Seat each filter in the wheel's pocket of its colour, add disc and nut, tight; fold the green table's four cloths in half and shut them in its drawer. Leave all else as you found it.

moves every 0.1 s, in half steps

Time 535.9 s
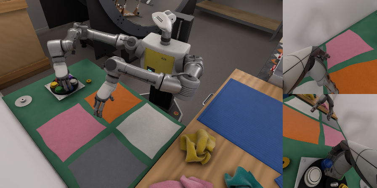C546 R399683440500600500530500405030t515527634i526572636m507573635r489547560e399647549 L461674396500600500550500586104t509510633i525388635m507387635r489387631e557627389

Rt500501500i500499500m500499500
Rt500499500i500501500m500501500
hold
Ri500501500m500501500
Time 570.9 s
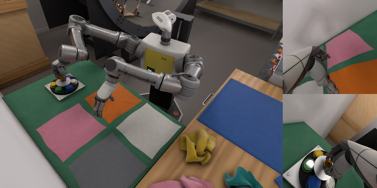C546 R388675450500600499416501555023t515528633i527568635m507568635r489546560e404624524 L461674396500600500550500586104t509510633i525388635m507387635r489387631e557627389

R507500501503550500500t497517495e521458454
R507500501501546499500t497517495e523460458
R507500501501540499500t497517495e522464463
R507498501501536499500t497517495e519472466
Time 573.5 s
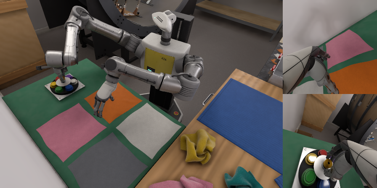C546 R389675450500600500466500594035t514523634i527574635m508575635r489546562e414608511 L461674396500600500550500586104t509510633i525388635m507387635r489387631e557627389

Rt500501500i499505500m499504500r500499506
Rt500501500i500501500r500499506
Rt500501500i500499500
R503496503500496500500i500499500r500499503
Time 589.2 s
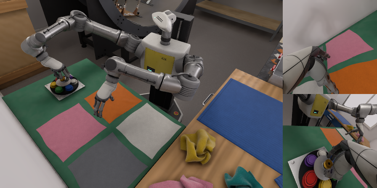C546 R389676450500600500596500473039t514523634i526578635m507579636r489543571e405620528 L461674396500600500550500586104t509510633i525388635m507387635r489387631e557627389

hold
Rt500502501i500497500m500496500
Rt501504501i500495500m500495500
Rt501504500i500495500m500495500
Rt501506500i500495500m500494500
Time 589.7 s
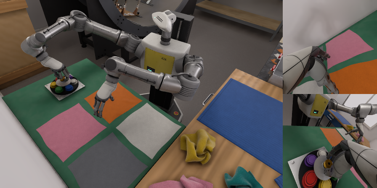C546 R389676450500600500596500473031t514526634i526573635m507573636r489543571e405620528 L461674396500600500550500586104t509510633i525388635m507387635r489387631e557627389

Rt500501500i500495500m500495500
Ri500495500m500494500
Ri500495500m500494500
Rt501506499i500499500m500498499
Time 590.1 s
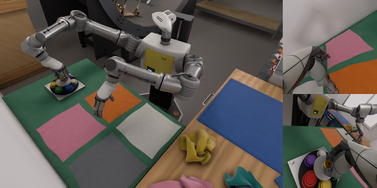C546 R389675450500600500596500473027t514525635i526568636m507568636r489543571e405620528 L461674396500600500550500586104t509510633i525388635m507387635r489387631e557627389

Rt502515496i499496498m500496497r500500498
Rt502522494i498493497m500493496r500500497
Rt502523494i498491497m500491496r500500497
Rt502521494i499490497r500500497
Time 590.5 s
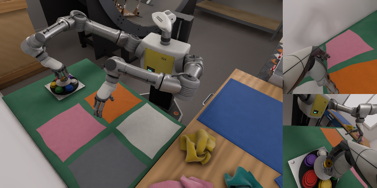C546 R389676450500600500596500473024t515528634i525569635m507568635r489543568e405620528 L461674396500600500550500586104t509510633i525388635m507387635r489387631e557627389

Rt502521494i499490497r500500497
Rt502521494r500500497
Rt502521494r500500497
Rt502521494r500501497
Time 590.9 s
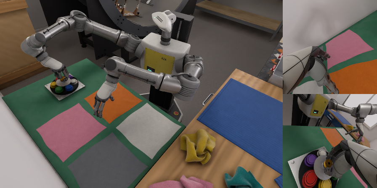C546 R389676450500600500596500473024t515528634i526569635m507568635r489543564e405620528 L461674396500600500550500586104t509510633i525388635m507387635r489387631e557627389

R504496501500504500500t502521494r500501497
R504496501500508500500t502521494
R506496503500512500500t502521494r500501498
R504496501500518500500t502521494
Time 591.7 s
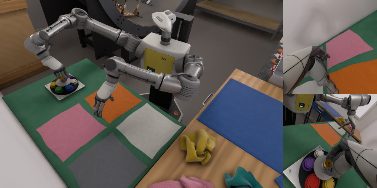C546 R389676450500600500587500451024t515528634i526568635m507568635r489547560e406619534 L461674396500600500550500586104t509510633i525388635m507387635r489387631e557627389

R506496503500544500500t502521494
R506496503499550501500t502521494
R506496503499556501500t502521494
R506496503499560499500t502521494e510496551
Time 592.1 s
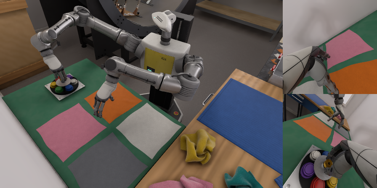C546 R389676450500600501561501421024t515528634i526568635m507568635r488547560e407619545 L461674396500600500550500586104t509510633i525388635m506387635r489387631e557627389

R506496503499562499500t502521494
R506496503499562501500t502521494
R506496503499564501500t502521494
R506496503499564501500t502521494
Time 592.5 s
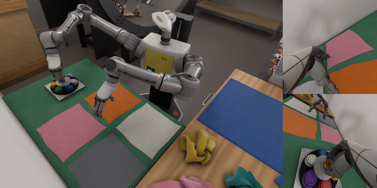C546 R388676450500600501521501402024t515528634i526569635m507569635r488547560e409619555 L461674396500600500550500586104t509510633i525388635m507387635r489387631e557627389

R506496503497564500500t502521494
R506496503497564500500t502521494
R506496503500564500500t501520494m499490496
R507496501500564500500t501520494e503498503
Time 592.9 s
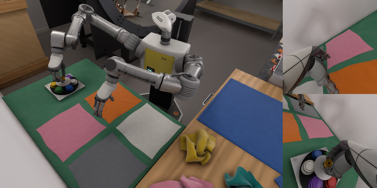C546 R388676450501600501476501403024t515529634i526569635m507569635r488547560e410621561 L461674396500600500550500586104t509510633i525388635m507387635r489387631e557627389

R507496501499562501500t501520495
R507496501499562501500t501520495
R507496501500564500500t501519495
R506496500500564500500t501519495
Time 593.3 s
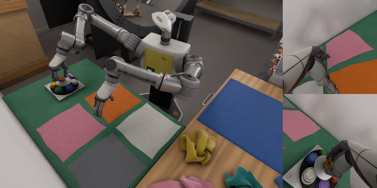C546 R388676450501600500436500423024t515529634i526570635m506569635r488547560e410620560 L461674396500600500550500586104t509510633i525388635m507387635r489387631e557627389

R506496500501564501500t501519495
R506496500501564501500t501519495
R506496500500564500500t501519495
R506496500500564500500t501519494
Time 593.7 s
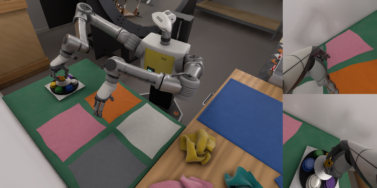C546 R388676450501600500409501459024t515529634i526570635m506569635r488547560e409616553 L461674396500600500550500586104t509510633i525388635m507387635r489387631e557627389

R506496500501562501500t501519494
R506496500501562501500t501519495
R506496500501564501500t501519495
R506496500501564501500t500519495e509468426
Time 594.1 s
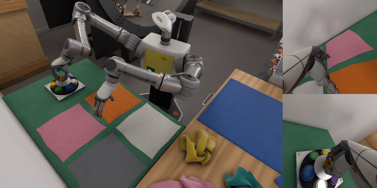C546 R388676450500600500400500502024t515530634i526570635m506569635r488547560e410611541 L461674396500600500550500586104t509510633i525388635m507387635r489387631e557627389

R506496500501564501500t500519495
R506496500500564500500t500519495i498488497
R506496500500564500500t500518495
R504496501501562501500t500518494
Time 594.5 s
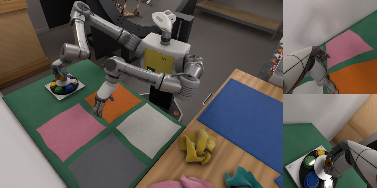C546 R389676450500600499408501540024t515530634i526570636m506569635r488547560e412607529 L461674396500600500550500586104t509510633i525388635m507387635r489387631e557627389

R506496500503562500500t500518494i498488496e521476432
R506496500501558499500t500519494
R506496500500554500500t500519494
R504496501501548501500t500518495
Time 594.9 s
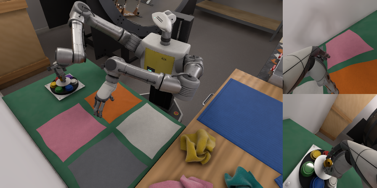C546 R389676450500600499435500576023t515530634i527570635m506568635r488547560e415603518 L461674396500600500550500586104t509510633i525388635m507387635r489387631e557627389

R503494500501542501500t500518495e512494456
R503496500500538500500t500519495
R504496501500532500500t500519495
R504496501500526500500t500519495
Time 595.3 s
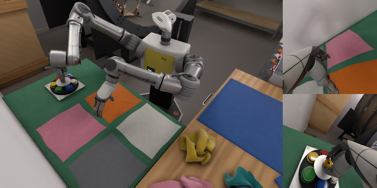C546 R389676450500600500456500590023t515529634i526569635m506568635r488547560e417603512 L461674396500600500550500586104t509510633i525388635m507387635r489387631e557627389

R503496500500520500500t500519495m500491497
R503494500500516500500t500519495
R504496501500510500500t500519495
R504496501500506500500t500519494
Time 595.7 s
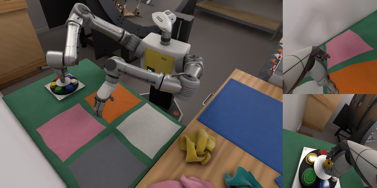C546 R389676450500600500465500594023t515529634i526569635m506568635r488547560e417603509 L461674396500600500550500586104t509510633i525388635m507387635r489387631e557627389

Rt500519494
Rt500519494
Rt500519494
Rt500519494
Rt500519494
Rt500519494
Rt500510498i499494498m500496498
Rt500500501i500499500m500499500
Rt500499500i500501500m500501500
R503496500
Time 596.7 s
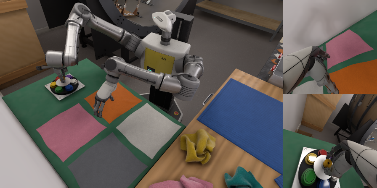C546 R389676450500600500466500594027t515527635i527571636m506569636r488547560e417603509 L461674396500600500550500586104t509510633i525388635m507387635r489387631e557627389

Rt500500499i500501500m500501500
Rt500499500i500501500m500501500
Rt499495500i500505500m500505500
Rt499494500i499507500m500510499r500498505
Rt499497500m500508500r500499505
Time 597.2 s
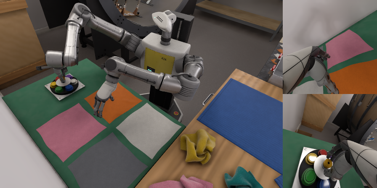C546 R389676450500600500466500594036t514523634i527576636m506575636r488546561e417603509 L461674396500600500550500586104t509510633i525388635m507387635r489387631e556627389

Ri499502500m500504500r501499506
Rt500501500r501499506
Rm500499500
R504498501500498500500r500498504
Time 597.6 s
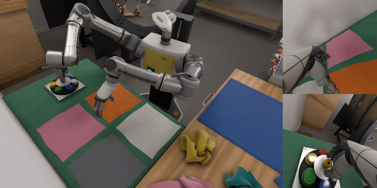C546 R389676450500600500466500594039t514523634i526578636m506579636r489545569e417603509 L461674396500600500550500586104t509510633i525388635m507387635r489387631e556627389

R504498501500492500500r500499502
R503496500500482500500
R501496501500472500500
R501496501500460500500
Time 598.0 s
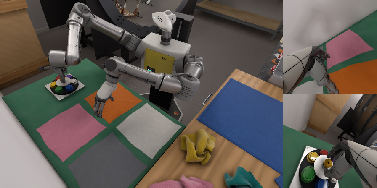C546 R389675450500600500455500589039t514523634i526578636m506578636r489543571e417603511 L461674396500600500550500586104t509510633i525388635m507387635r489387631e556627389

R501498501499450501500
R501498501499438501500e491502541
R503498503500426500500
R504496501500416500500
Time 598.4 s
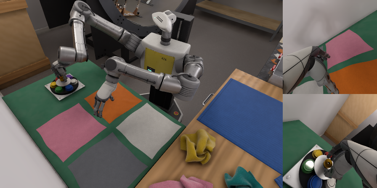C546 R389676450500600500422500562039t514523634i526578636m506578636r489543571e414603521 L461674396500600500550500586104t509510633i525388635m507387635r489387631e556627389

R503498500499410501500
R501498501497408500500e484528587
R501498501499406499500
R503496500499406499500
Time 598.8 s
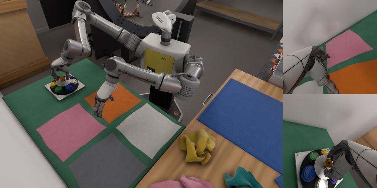C546 R389675450500600501400500502039t514523634i526578636m506578636r489543571e411609538 L461674396500600500550500586104t509510633i525388635m507387635r489387631e556627389

R503498500497406500500
R503498503497406500500e495542584
R503498503497406500500
R501496501499406499500
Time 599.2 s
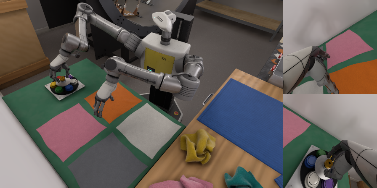C546 R389675450500600501421500439039t514523634i526578636m506578636r489543571e410617555 L461674396500600500550500586104t509510633i525388635m507387635r489387631e557627389

R501498501499406499500
R500496500497406497500
R501496501497406497500
R501496501499408499500e498490482
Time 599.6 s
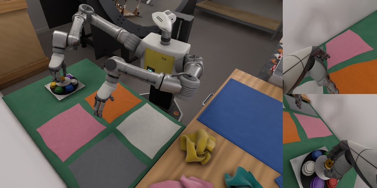C546 R389676450500600501476501403039t514523634i526578636m506578636r489543571e410621561 L461674396500600500550500586104t509510633i525388635m507387635r489387631e557627389

R500496500499408499500
R501494499499406499500
R504496498500406497500
R504496498500408497500e485488414
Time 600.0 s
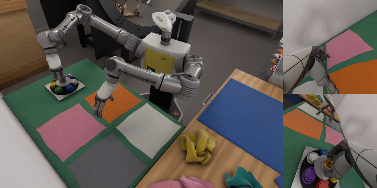C546 R389676450499600500549501413039t514523634i526578636m506578636r489543571e408619553 L461674396500600500550500586104t509510633i525388635m507387635r489387631e557627389

R504496498500412497500
R506496500501418496500
R506496500503428497500
R503498500501442499500
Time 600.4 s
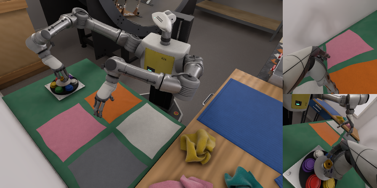C546 R389675450499600499585500447039t514523634i526578636m506578636r489543571e406619537 L461674396500600500550500586104t509510633i525388635m507387635r489387631e557627389

R503498500501452499500e497502436
R504498501501464499500
R506496500503476500500
R503496500503488500500
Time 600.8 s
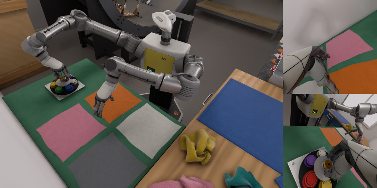C546 R389675450500600500596500473039t514523634i526578636m506578636r489543571e405619529 L461674396500600500550500586104t509510633i525388635m507387635r489387631e557627389

R503496500
R503498500500498500500
hold
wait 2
Rt501503500i500496500m500496500
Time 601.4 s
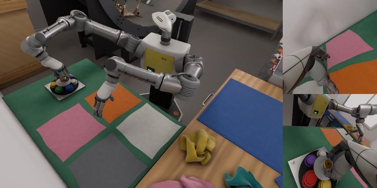C546 R389675450500600500597500474039t514523634i526578636m506578636r489543571e405619528 L461674396500600500550500586104t509510633i525388635m507387635r489387631e557627389

Rt501505500i500494500m500495500
Ri500494500m500495500
Rt500499500i500494500m500495500
R504498501t500499500i500494500m500495500
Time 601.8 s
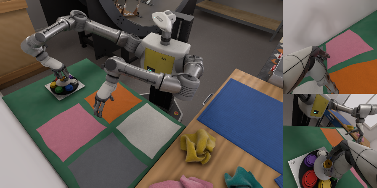C546 R389675450500600500596500474030t514526634i526572636m506573636r489543571e405619528 L461674396500600500550500586104t509510633i525388635m507387635r489387631e557627389

Ri500494500m500495500
Ri500494500m501495500
Ri500499500m501494500
Rt501509498i499495498m500497498
Rt502517497i498492497m499494497r500500497
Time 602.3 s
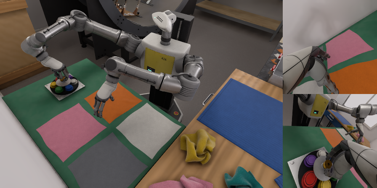C546 R389675450500600500597500474026t514525634i526567636m507568636r489543571e405619528 L461674396500600500550500586104t509510633i525388635m507387635r489387631e557627389

Rt502523494i498489496m499491495
Rt501515497i499492497m500494497r500500497
Rt501514497i499491497r500500497
Rt501514497r500500497
Rt501514497r500500497
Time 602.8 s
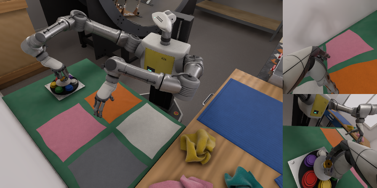C546 R389675450500600500596500474024t515527634i526567636m507568635r489544566e405619528 L461674396500600500550500586104t509510633i525388635m507387635r489387631e557627389

Rt501514497r500501497
Rt501514497r500501497
R503496503500502500500t501514497r500501497
R503496503500504500500t501514497
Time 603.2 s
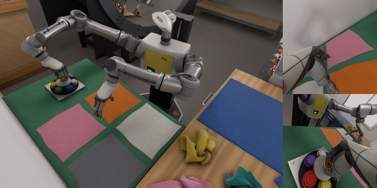C546 R389675450500600500596500473024t515527634i527567636m507568635r489545562e405619528 L461674396500600500550500586104t509510633i525388635m507387635r489387631e557627389

R503496503500508500500t501515496m499493497r500501498
R503496503500512500500t501517496i498490497m499492497
R501496501500518500500t502519495i498489497m500491496r499502499
R503496500500524500500t502520495
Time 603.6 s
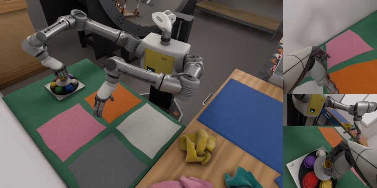C546 R389675450500600500594500465024t515527634i527567636m506567635r489546560e405619530 L461674396500600500550500586104t509510633i525388635m507387635r489387631e557627389

R504496501500528500500t502519494i497489496
R503496503500534500500t502519495
R503496503499540501500t502520495e504494534
R503496503499544501500t502519495
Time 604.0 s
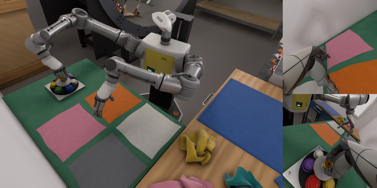C546 R389675450500600501585500448024t515527634i526567636m507567635r488547560e406619537 L461674396500600500550500586104t509510633i525388635m507387635r489387631e557627389

R503496503500550500500t502520495
R503496503500556500500t502520495
R503496503499560501500t502520495
R503496503497562500500t502519495e511498552
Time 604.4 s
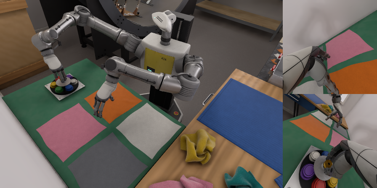C546 R389675450500600501557501418024t515527634i526567635m507568635r488547560e407619547 L461674396500600500550500586104t509510633i525388635m507387635r489387631e557627389

R503496503497562500500t502519495
R504496504499564501500t501519495
R504496504500564500500t501519495
R506496503500564500500t501518495m499490496
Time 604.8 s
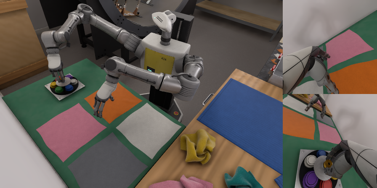C546 R389675450500600501516501401023t515528634i526567636m507568635r488547560e409619557 L461674396500600500550500586104t509510633i525388635m507387635r489387631e557627389

R506496503499564501500t501518495i498488496
R506496503499564501500t501518495
R506496503499564501500t501518495
R506496503499564501500t501518495
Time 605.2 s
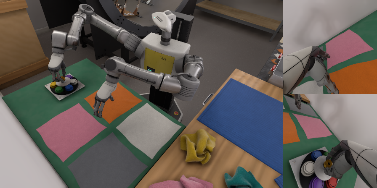C546 R389675450500600501471501404023t515528634i526567636m506568635r488547560e410621562 L461674396500600500550500586104t509510633i525388635m507387635r489387631e557627389

R506496503499564501500t501518495
R506496503500564500500t501517495
R506496503500562500500t501517495
R506496503500562500500t501517495
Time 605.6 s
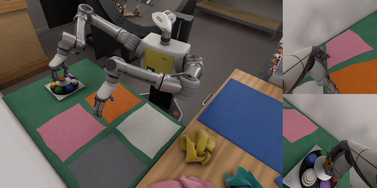C546 R388675450501600500432500426023t515529634i526568636m506569635r488547560e410620559 L461674396500600500550500586104t509510633i525388635m507387635r489387631e557627389

R506496503500564500500t501517495
R507496501501564501500t500517496
R507496501501564501500t500517496e501466438
R506496503501564501500t500516496
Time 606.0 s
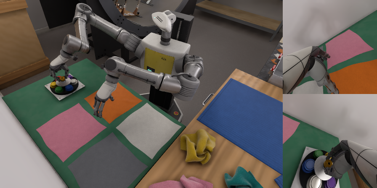C546 R388675450500600499407500463023t515529634i526568636m506569635r488547560e409616550 L461674396500600500550500586104t509510633i525388635m507387635r489387631e557627389

R506496503501564501500t500517495
R507496501503564500500t500516495i497486496
R507496501501564499500t500517495
R507496501501564501500t500516496e512470429
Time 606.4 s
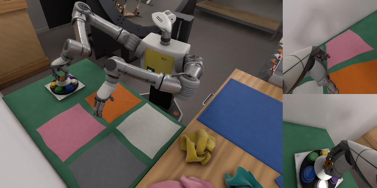C546 R388675450500600499400501508023t515529634i526568636m506569635r488547560e410610538 L461674396500600500550500586104t509510633i525388635m507387635r489387631e557627389

R506496503501564501500t500516496
R506496503503564500500t500516495
R507496501501562499500t500517495
R507496501501560499500t500517495e518478432
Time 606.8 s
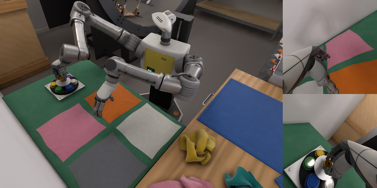C546 R388675450500600499413500550023t515529634i526568636m506568635r488547560e413606526 L461674396500600500550500586104t509510633i525388635m507387635r489387631e557627389

R507496501501558501500t500517495
R507496501501554501500t500517495
R507496501501548499500t500517495e513494452
R507496501501542499500t500517495
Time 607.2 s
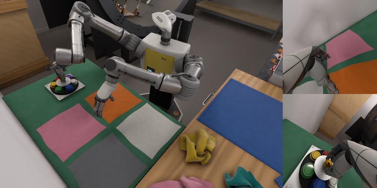C546 R388675450500600500438500579023t515528634i526568636m506568635r488547560e416603516 L461674396500600500550500586104t509510633i525388635m507387635r489387631e557627389

R507496501500536500500t500517495
R507496501500532500500t500517495
R507496501500526500500t500517495
R508496500500522500500t500518495
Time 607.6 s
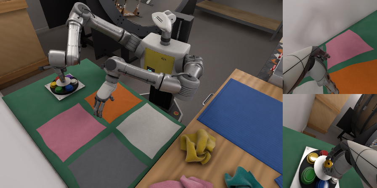C546 R388676450500600500458500591023t515528634i526567636m506568635r488547560e417603511 L461674396500600500550500586104t509510633i525388635m507387635r489387631e557627389

R508496500500516500500t500518495
R507496501501510499500t499518495
R506496500501506499500t499518495
Rt499518495
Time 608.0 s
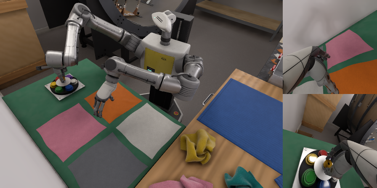C546 R388675450500600500466500594023t515528634i526567636m506568635r488547560e417603509 L461674396500600500550500586104t509510633i525388635m507387635r489387631e557627389

Rt499518495
Rt499518495
Rt499518496m500491497
Rt499518496
Rt499518495
Rt499509498i499493498m500495498
Rt500500499i500499500m500500499
Rt500499500i500501500
Rm500501500
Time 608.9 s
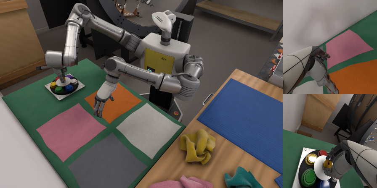C546 R389675450500600501466500594026t515526634i527569636m507569635r488547560e417603509 L461674396500600500550500586104t509510633i525388635m507387635r489387631e557627389

R506496500t500499500i499501500
Rm500501500
Rt499496500i499504500m500505500
Rt499495500i499509499m500509500r500498505
